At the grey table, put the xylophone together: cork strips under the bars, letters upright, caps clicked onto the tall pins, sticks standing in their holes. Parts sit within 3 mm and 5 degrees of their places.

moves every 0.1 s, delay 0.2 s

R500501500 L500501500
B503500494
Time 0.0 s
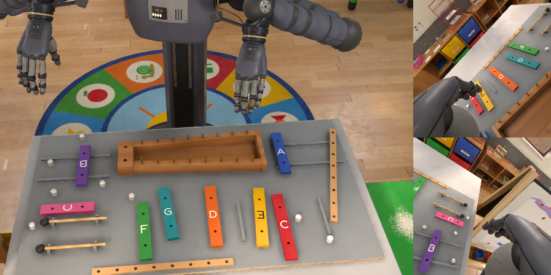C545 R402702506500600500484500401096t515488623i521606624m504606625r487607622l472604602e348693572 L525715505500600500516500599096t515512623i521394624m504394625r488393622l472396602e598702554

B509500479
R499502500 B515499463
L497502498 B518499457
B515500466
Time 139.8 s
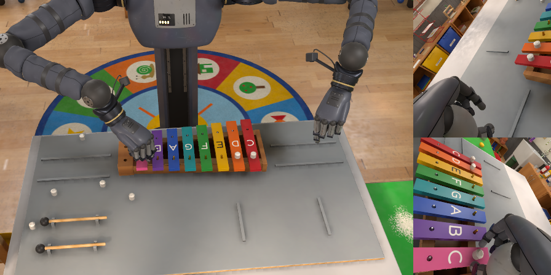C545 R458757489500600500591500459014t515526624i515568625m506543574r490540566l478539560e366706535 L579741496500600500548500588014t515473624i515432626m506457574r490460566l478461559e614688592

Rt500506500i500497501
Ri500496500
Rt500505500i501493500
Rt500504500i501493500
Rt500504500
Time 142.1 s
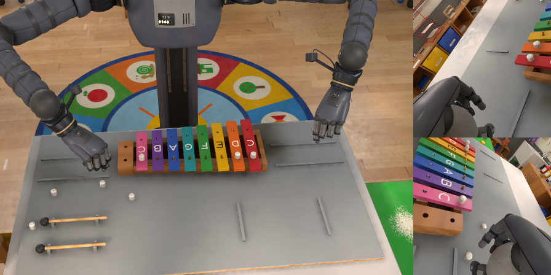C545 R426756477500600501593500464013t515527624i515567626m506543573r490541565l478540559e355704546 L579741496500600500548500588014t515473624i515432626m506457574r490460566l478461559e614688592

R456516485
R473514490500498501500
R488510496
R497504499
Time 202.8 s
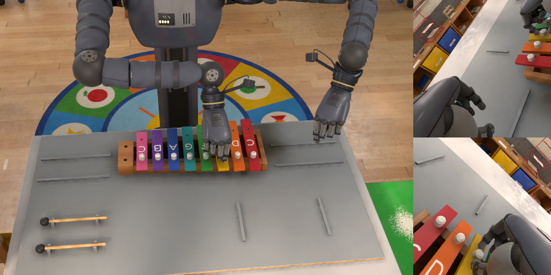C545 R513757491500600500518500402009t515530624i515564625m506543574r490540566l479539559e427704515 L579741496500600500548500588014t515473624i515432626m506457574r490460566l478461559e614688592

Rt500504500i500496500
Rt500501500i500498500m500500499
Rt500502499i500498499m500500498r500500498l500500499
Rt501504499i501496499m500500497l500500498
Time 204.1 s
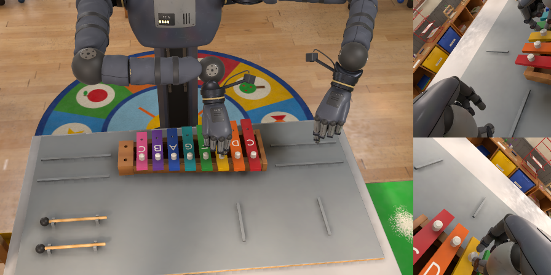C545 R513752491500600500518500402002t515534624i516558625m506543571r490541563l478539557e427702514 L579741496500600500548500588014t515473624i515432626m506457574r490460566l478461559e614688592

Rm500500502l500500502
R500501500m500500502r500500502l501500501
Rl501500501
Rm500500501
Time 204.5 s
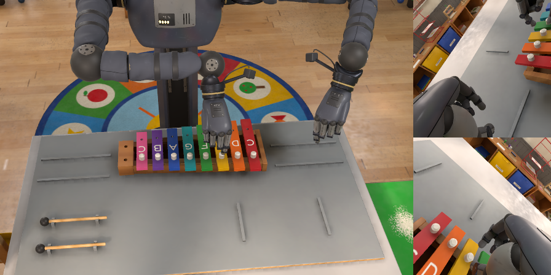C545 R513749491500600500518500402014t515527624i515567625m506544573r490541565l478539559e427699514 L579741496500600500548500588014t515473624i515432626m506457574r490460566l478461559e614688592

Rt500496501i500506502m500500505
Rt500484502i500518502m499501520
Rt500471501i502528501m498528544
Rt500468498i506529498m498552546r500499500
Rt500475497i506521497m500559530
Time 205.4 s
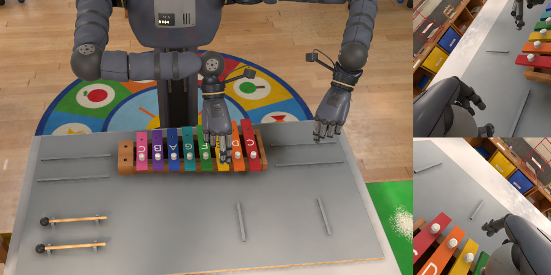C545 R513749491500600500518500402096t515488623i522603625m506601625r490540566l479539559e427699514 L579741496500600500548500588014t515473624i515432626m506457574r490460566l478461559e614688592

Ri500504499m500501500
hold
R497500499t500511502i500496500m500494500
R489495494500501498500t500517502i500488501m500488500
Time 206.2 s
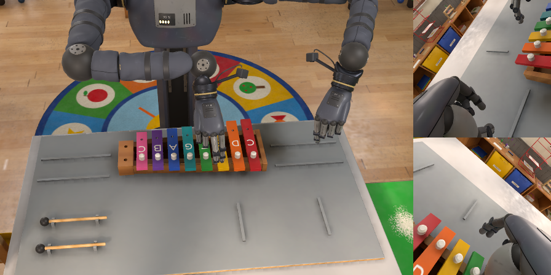C545 R506746487504600500515500401075t515504625i524592626m506595626r490540566l479539559e421699514 L579741496500600500548500588014t515473624i515432626m506457574r490460566l478461559e614688592

R443508467501509489500t500512500i500490500m500488500
R443508467500509489500t500510500i500489500m500488500
R443508468500509489500t500508500i500490500m500489500e450507521
R443509468500509489500t500500499i500498499m500498499r500500499l500500499e456506522
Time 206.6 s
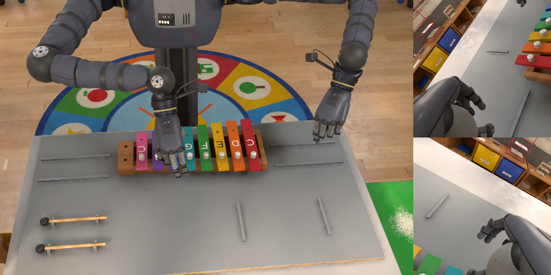C545 R486748475518598501504500400053t515514625i524581626m506583626r490540566l479539559e397703517 L579741496500600500548500588014t515473624i515432626m506457574r490460566l478461559e614688592

R443508468499509489500t500499500i500497500m500499500r500501500l500500501e461506523
R443509468498509489500t500501500i500497500m500498500l500500501e464505524
R443508468498509489500t500503500i500496500m500496500r500500499l500500499
R443509468498510489500t500501500i500499500m500499500r500500501l500500499
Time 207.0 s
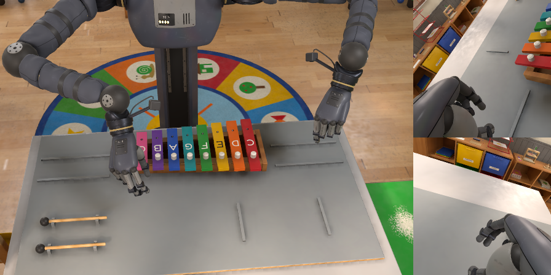C545 R460751459536593496489500401041t515519625i524573626m506575625r490540566l479539559e378707527 L579741496500600500548500588014t515473624i515432626m506457574r490460566l478461559e614688592

R443509468498510490500t500502500m500499500l501500500
R444509468497509490500r500500501l500500501
R444508468496509489500e487501513
R444509469496509489500
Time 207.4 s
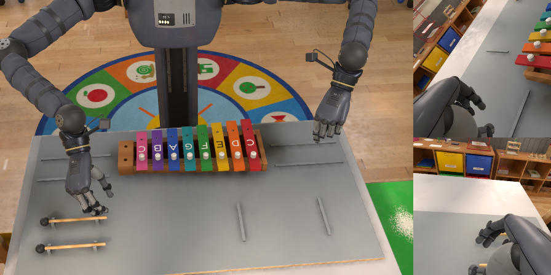C545 R436754445549586488475501403035t515521625i524571626m506572625r490540566l479539559e367709535 L579741496500600500548500588014t515473624i515432626m506457574r490460566l478461559e614688592

R444508468496509490500
R446511470496509491500
R452511473496509492500
R466513481497506494500
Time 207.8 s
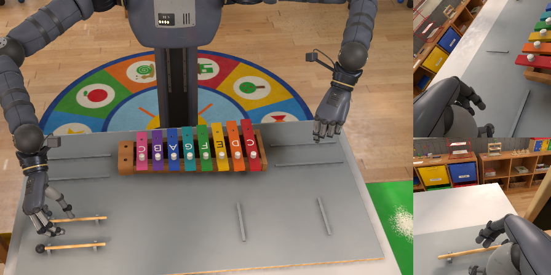C545 R413757430560577477463500407034t515522625i524571626m506572625r490540566l479539560e364711539 L579741496500600500548500588014t515473624i515432626m506457574r490460566l478461559e614688592

R480513488498504496500
R491509495
hold
R500501500
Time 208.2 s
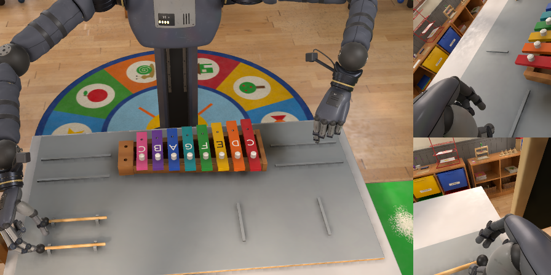C545 R400762423564571469456501410034t515522625i524571626m506572625r490540566l479539560e366716538 L579741496500600500548500588014t515473624i515432626m506457574r490460566l478461559e614688592

hold
R500504500
R500513500
R500520500499500500500
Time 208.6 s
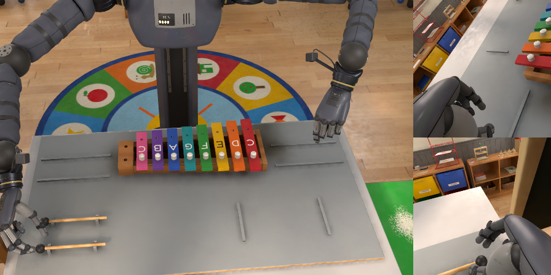C545 R400762423563571469456500410034t515522625i524571626m506572625r490540566l479539560e367716538 L579741496500600500548500588014t515473624i515432626m506457574r490460566l478461559e614688592

R500519500
R500513500
R500506500
hold
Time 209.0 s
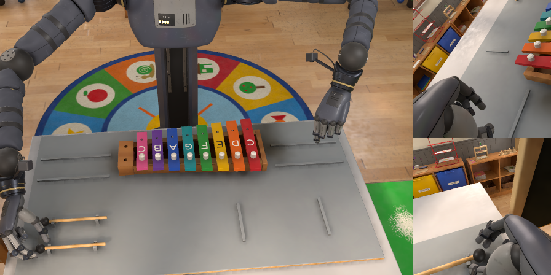C545 R400769423563571468456500410034t515522625i524571626m506572625r490540566l479539560e368719538 L579741496500600500548500588014t515473624i515432626m506457574r490460566l478461559e614688592

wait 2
Rt500507500i500493500m500494500
Rt500512500i500488500m500488500
Rt500507500i500493500m500493500
Rt500507499i500496499m500496499r500500499l500500499
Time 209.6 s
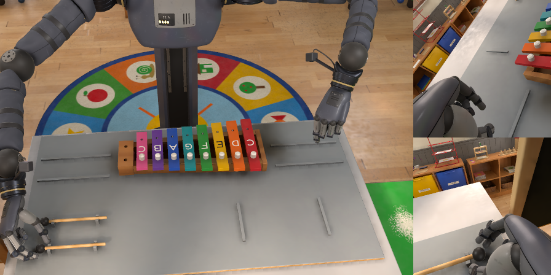C545 R400769423563571468456499410033t515523625i524570626m506571625r490540566l479539560e369720538 L579741496500600500548500588014t515473624i515432626m506457574r490460566l478461559e614688592

Rt501512496i499496498m500496498r500500497l501500497
Rt501514495i499494497m499495497
R500498500t501511496i499495498r500500497e497492499
R500487500t501510497i499496499m499493498r500500497l501501497e494488499
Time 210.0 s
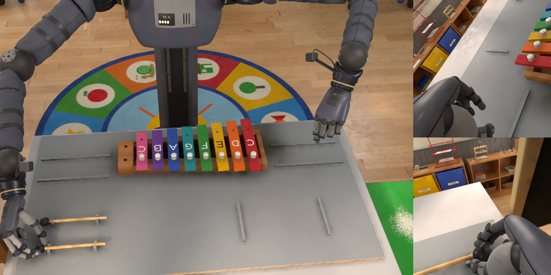C545 R400769423563571468456499410019t515530625i524563626m507565625r490540566l478539559e369720538 L579741496500600500548500588014t515473624i515432626m506457574r490460566l478461559e614688592

R502473503500497503500t502511497i499495499m500492498e489483503
R510463513501489510500t501507498m500493498r500500497e485478506
R517459523500481516500t500508498r500500497l500500498e482474509
R523465530498475521500t500510497l500500498
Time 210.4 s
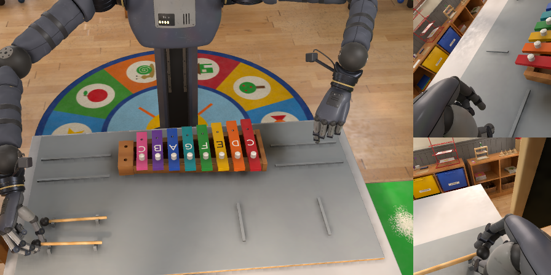C545 R401766423563571469456499410012t515535623i523560624m506564625r490540562l479539556e366716538 L579741495500600500548500588014t515473624i515432626m506457574r490460566l478461559e614688592

R525473534495473523500t500512496i499495498m500493497r500501497l500500498
R526477536493472523500t501513496m500492497l500501498
R526478537490471522500
R527478537488471520500r499501498
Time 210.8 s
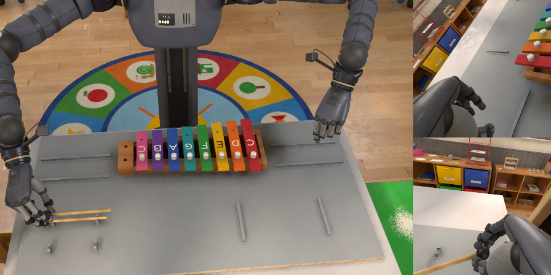C545 R409750436547587484490488401012t515534623i523560624m506563625r491540559l479540553e359707542 L579741496500600500548500588014t515473624i515432626m506457574r490460566l478461559e614688592

R527478538485472519500t500513496l500501499
R526478538483472517500
R525478538481472514500
R525479538480472511500r500502500e486491521
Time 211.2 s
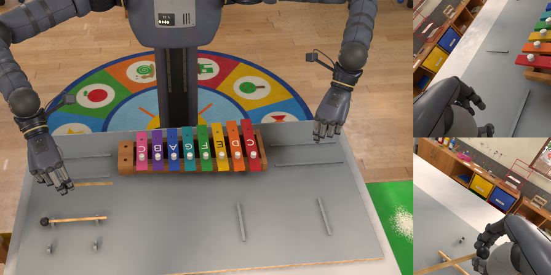C545 R419740451525595482535474410012t515535623i523560624m506563625r490542556l479541551e354702548 L579741496500600500548500588014t515473624i515432626m506457574r490460566l478461559e614688592

R524480539479472509500
R524480539477471507500
R523481539477471504500
R522482537477472501500
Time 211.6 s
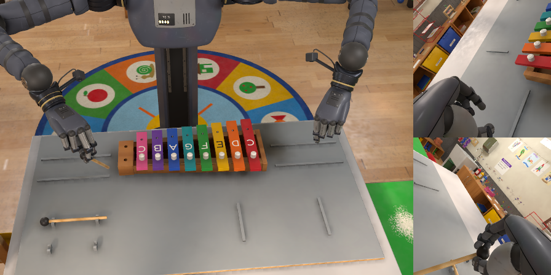C545 R429730467519591463572462442012t515535623i523559624m506563625r490543556l478542551e348699557 L579741496500600500548500588014t515473624i515432626m506457574r490460566l478461559e614688592

R521483535478473498500e494512517
R519487532479475495500e497519514
R516493528482477494500e498522512
R511502520487484494500e500518508
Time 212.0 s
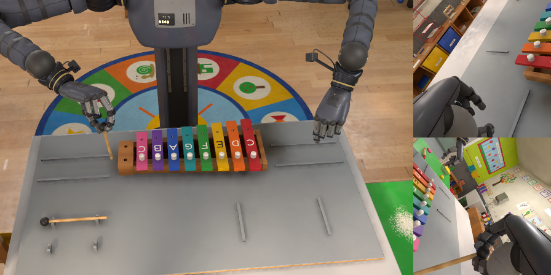C545 R439722483535576445587452490012t515535623i523559624m506563625r490543556l478542551e344701565 L579741496500600500548500588014t515473624i515432626m506457574r490460566l478461559e614688592

R507510512492490495500e501513504
R503510505496495498500t499510497i500496499m500493497e501508502
Rt499507498i500498500m500494498r500500499e501504500
hold
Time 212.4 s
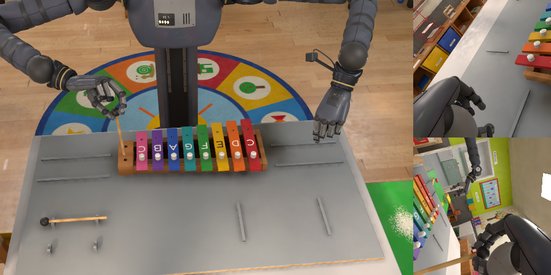C545 R444721492554561442582447521012t515535623i523559624m506563625r490543556l478542551e344708569 L579741496500600500548500588014t515473624i515432626m506457574r490460566l478461559e614688592

hold
R502506498503500502500
R504511497505500504500
R503509497504500503500
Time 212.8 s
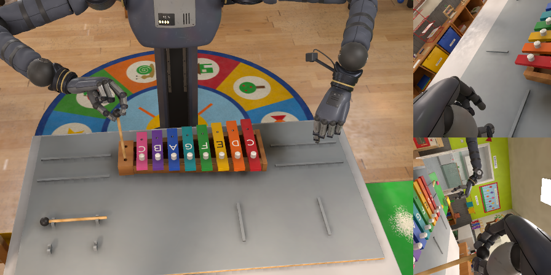C545 R445722492555560442582447524012t515534624i523560625m506563625r490543556l478542551e344709569 L579741496500600500548500588014t515473624i515432626m506457574r490460566l478461559e614688592

hold
hold
hold
hold
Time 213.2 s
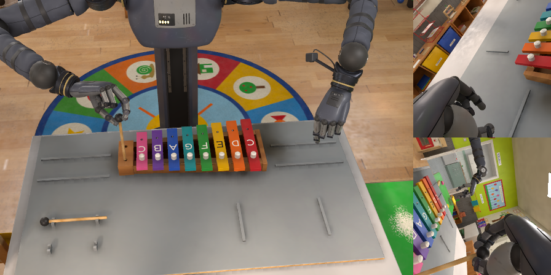C545 R446725491553565445584449521012t515534624i523560625m506563625r490543556l478542551e345710567 L579741495500600500548500588014t515473624i515432626m506457574r490460566l478461559e614688592

R500502501
R501504502
R501506502
R500508501
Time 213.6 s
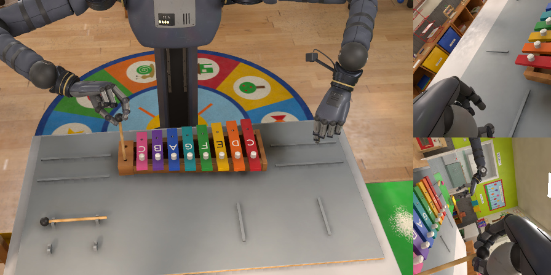C545 R446725491553565445584449521012t515534624i523560625m506563625r490543556l478542551e345710567 L579741496500600500548500588014t515473624i515432626m506457574r490460566l478461559e614688592

hold
hold
R500501500
hold
